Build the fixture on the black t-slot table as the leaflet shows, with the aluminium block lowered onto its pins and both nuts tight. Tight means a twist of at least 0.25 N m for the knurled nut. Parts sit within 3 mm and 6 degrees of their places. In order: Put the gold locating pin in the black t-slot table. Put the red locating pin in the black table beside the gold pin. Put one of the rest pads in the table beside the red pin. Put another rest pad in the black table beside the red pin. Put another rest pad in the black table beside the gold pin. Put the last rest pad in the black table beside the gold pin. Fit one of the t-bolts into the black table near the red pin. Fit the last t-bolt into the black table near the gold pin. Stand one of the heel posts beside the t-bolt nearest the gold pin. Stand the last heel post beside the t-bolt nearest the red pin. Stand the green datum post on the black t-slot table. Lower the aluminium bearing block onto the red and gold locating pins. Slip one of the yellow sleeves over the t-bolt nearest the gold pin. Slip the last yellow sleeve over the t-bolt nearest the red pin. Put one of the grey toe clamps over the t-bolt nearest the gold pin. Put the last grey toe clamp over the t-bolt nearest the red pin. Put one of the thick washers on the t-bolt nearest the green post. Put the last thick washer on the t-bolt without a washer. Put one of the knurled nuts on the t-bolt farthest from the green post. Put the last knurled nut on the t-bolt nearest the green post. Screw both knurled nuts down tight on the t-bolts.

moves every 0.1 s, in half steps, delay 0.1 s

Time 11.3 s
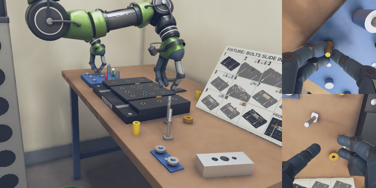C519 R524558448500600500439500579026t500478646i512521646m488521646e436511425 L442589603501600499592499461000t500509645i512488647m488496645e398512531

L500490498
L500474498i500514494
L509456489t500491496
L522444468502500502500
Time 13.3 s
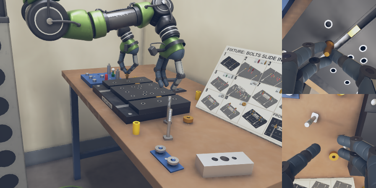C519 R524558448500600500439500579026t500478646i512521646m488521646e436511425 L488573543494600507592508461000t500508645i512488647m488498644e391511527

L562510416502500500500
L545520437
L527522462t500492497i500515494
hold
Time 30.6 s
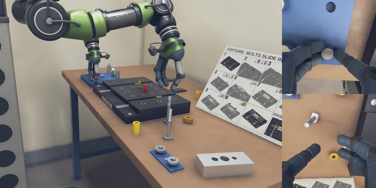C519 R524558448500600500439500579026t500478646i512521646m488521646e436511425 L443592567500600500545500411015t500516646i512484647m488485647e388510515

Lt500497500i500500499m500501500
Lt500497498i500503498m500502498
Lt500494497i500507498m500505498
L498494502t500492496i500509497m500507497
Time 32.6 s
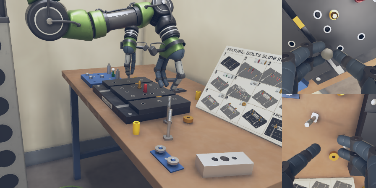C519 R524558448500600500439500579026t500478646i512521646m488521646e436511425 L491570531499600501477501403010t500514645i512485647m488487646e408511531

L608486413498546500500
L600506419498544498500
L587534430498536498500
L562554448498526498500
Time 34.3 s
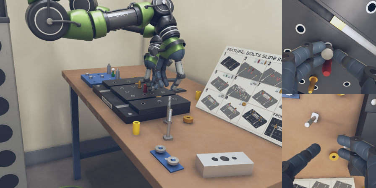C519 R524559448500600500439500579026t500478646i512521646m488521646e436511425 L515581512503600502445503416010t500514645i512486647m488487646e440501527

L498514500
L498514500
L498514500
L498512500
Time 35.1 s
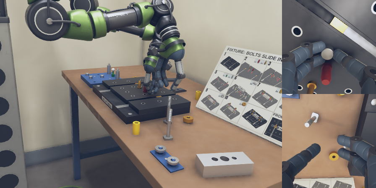C519 R524559448500600500439500579026t500478646i512521646m488521646e436511425 L515585512504600502445503416010t500514645i512486647m488487646e441501527

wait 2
Lt500497499i500505498m500503499
Lt500499500i500501500m500501500
Lt500501500i500499500m500499500
Lt500503500i500497500m500497500
Lt500504500i500496500m500496500
Lt500508501i500493500m500492500
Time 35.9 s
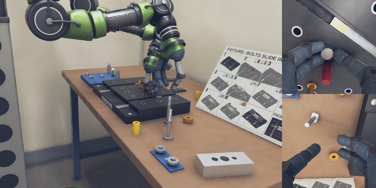C519 R524559448500600500439500579026t500478646i512521646m488521646e436511425 L515585512504600502445503416013t500515645i512484647m488486646e441501527

Lt500512501i500492500m500490500
Lt500512501m500493500
Lt500511500
Lt500508500
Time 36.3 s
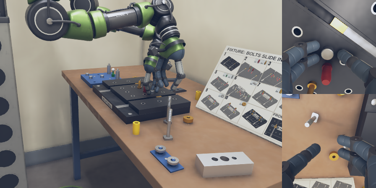C519 R524559448500600500439500579026t500478646i512521646m488521646e436511425 L515585512504600502445503416031t500524645i512476647m488477646e441501527

hold
Lt500503501
L496492502
L496474502t500501501
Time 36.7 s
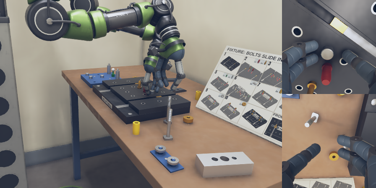C519 R524559448500600500439500579026t500478646i512521646m488521646e436511425 L515585512504600502445503416038t500530645i512475647m488476646e441501527

L489450507500494500500t500499501i500501500
L476428520500486500500t500495500
L455428537500476500500
L436448556498466500500
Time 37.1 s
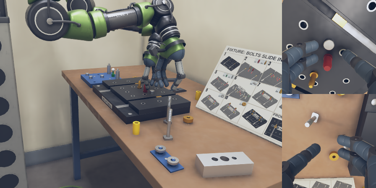C519 R524559448500600500439500579026t500478646i512521646m488521646e436511425 L513577513503600502449503414036t500529646i512475647m488476646e437503528

L421472567498458500500t500498500
L417492572498454500500
L415504574498452502500
L415510574498452502500
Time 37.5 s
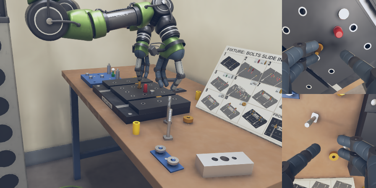C519 R524558448500600500439500579026t500478646i512521646m488521646e436511425 L502572523503600501469502405033t500526646i512476647m488476646e421508530

L415512574500452502500
L415512574500452500500
L415510574500452500500
L415510574500452500500
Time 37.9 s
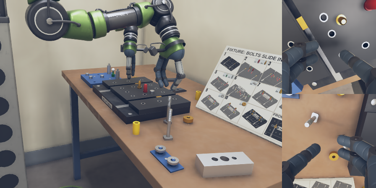C519 R524559448500600500439500579026t500478646i512521646m488521646e436511425 L488574536503600501496501400033t500526646i512476647m488476646e406511531

L415510572500452502500
L415510572500452502500
L415512572500452502500
L415512572500452500500
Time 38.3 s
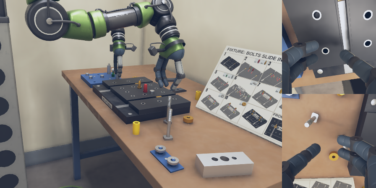C519 R524558448500600500439500579026t500478646i512521646m488521646e436511425 L475576548502600500522500403033t500526646i512476647m488476646e394511527

L415510572500452500500
L415510572500454500500
L415510574500454502500
L417512574500454502500
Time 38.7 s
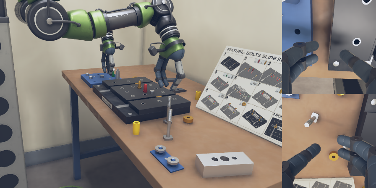C519 R524558448500600500439500579026t500478646i512521646m488521646e436511425 L461578559502600500547499412033t500526646i512476647m488476646e387511520

L417512572502452502500
L417510572502452502500
L417514570502454502500
L421518569500456502500
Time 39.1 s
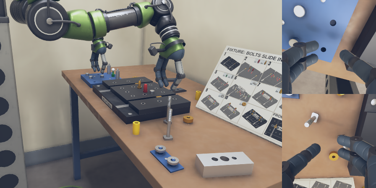C519 R524558448500600500439500579026t500478646i512521646m488521646e436511425 L448580571501600500569499428033t500526646i512476647m488476646e387510514

L431526561500462502500
L449534546502470502500
L466534530502480502500
L481524515
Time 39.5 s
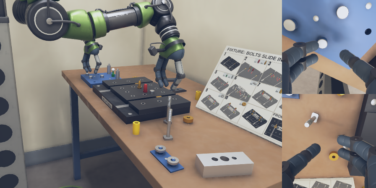C519 R524558448500600500439500579026t500478646i512521646m488521646e436511425 L438583580501600499582499442033t500526646i512476647m488476646e391510513

hold
hold
hold
L500512500t500496500i500504500m500503500
L502524500500502500500t500497499i500503499m500501500
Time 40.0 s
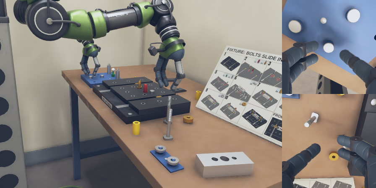C519 R524558448500600500439500579026t500478646i512521646m488521646e436511425 L436586582500600500584500446033t500526646i512476647m488476646e392510513

L504532500t500494498i500505498m500504499
L502528500t500499500i500501500m500500501
L500518500t500497500i500502500m500502500
Lt500500501i500500501
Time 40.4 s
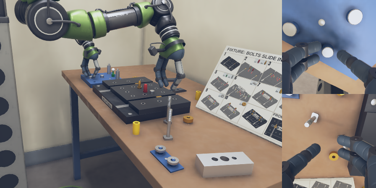C519 R524558448500600500439500579026t500478646i512521646m488521646e436511425 L436591582500600500584500445025t500521645i512480646m488478646e392510514

Lt500498500i500501500m500502500
L498500498t500501500i500500501
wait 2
Lt500496500i500505500m500505500
Li500506500
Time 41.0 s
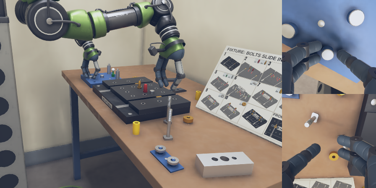C519 R524558448500600500439500579026t500478646i512521646m488521646e436511425 L436592582500600500584500445024t500521645i512480647m488480647e392510515

Lm500505500
Lt500496500i500506500m500505500
Lt500496500i500506500m500505500
Lt500498500i500506500m500505500
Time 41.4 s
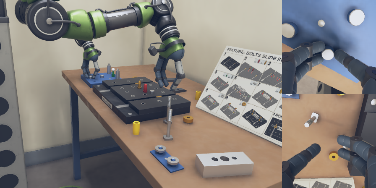C519 R524558448500600500439500579026t500478646i512521646m488521646e436511425 L436592582500600500584500445014t500517645i512485647m488485647e392510515

Li500502499m500501499
Lt500495498i500504498m500503498
Lt500492496i500506497m500505497
Lt500491496
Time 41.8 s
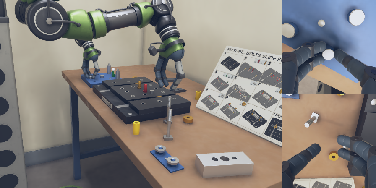C519 R524558448500600500439500579026t500478646i512521646m488521646e436511425 L436592582500600500584500445012t500516646i512487647m488487647e392510515

L500492500t500492497i500507497m500506498
L500476500
L509456491
L524442474500498500500
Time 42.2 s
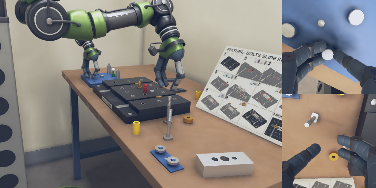C519 R524558448500600500439500579026t500478646i512521646m488521646e436511425 L436591582500600500584500445010t500515645i512487646m488487646e392510514

L548442449500496500500
L568450425500494500500
L583462410500494500500
L589472402500494498500
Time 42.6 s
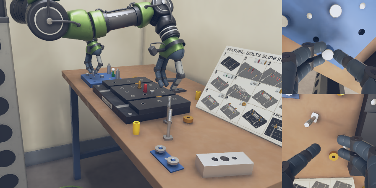C519 R524558448500600500439500579026t500478646i512521646m488521646e436511425 L443582576499600500585501447010t500515645i512487646m488487646e388509511

L593476400498494498500
L593480400498494498500
L595480401498492498500
L595482401
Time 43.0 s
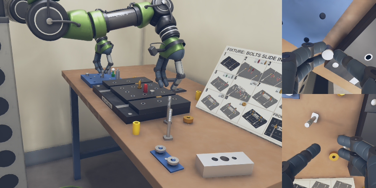C519 R524558448500600500439500579026t500478646i512521646m488521646e436511425 L457578560499600500586501449010t500515645i512487646m488487646e379508512

L595480399500492498500
L595480399498492498500
L595480399498492498500
L595480401498492496500
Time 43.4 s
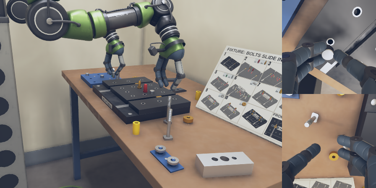C519 R524558448500600500439500579026t500478646i512521646m488521646e436511425 L473575545499600501588502453010t500515645i512487646m488487646e378509521

L595480401
L595480399500494498500
L595482399498494498500
L593486398498492500500
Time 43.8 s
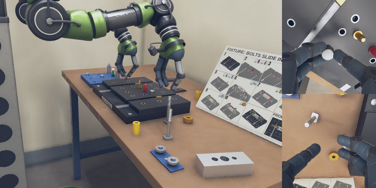C519 R524558448500600500439500579026t500478646i512521646m488521646e436511425 L488572529499600501590501456010t500515645i512487646m488487646e387511527

L589500404
L578520415500494498500
L561538434500496498500
L537548459
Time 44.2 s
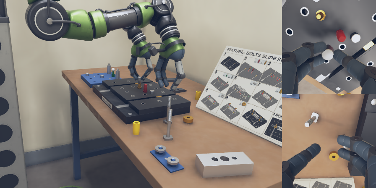C519 R524559448500600500439500579026t500478646i512521646m488521646e436511425 L503572513499600500591501460010t500515645i512487646m488487646e402511528

L518540479
L505526492
hold
hold
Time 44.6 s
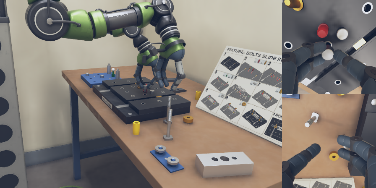C519 R524559448500600500439500579026t500478646i512521646m488521646e436511425 L508579508499600500592501461010t500515645i512487646m488487646e407511527

hold
hold
L498504500
L496508500
L496512500
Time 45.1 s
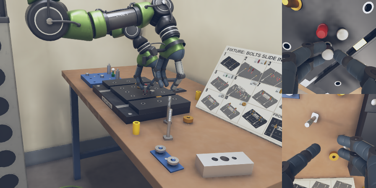C519 R524559448500600500439500579026t500478646i512521646m488521646e436511425 L508580508500600500592500461010t500515645i512487646m488487646e407511527

L496512500
L496514500
L498514500
L498514500
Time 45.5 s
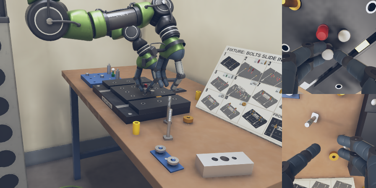C519 R524559448500600500439500579026t500478646i512521646m488521646e436511425 L508582508500600500592500461010t500515645i512487646m488487646e408511527

L498514500
L498512500
L498510500
L498506500
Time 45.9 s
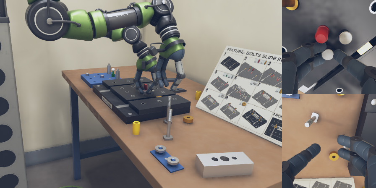C519 R524559448500600500439500579026t500478646i512521646m488521646e436511425 L508584508500600500592500461010t500515645i512487646m488487646e408511527

hold
hold
hold
Lt500497499i500504499m500503499
Lt500499500i500501500m500501500
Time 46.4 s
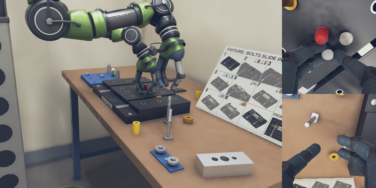C519 R524559448500600500439500579026t500478646i512521646m488521646e436511425 L508585508500600500592500461010t500515645i512487646m488487646e408511527

Lt500502500i500498500m500498500
Lt500503500i500497500m500497500
Lt500504500i500496500m500496500
Lt500508500i500490500m500491500
Li500490500m500491500
Li500491500
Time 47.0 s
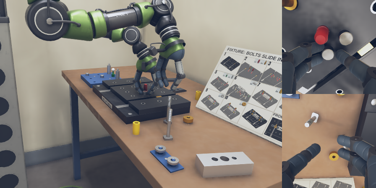C519 R524559448500600500439500579026t500478646i512521646m488521646e436511425 L508585508500600500592500461021t500520645i512483647m488482646e408511527

Lt500503500
Li500499500
hold
hold
L498488500
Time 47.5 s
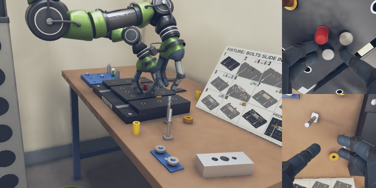C519 R524559448500600500439500579026t500478646i512521646m488521646e436511425 L508585508500600500592500461034t500526645i512475646m488476646e408511527

L498470500
L489448511
L476432528500502502500
L458434553500506502500
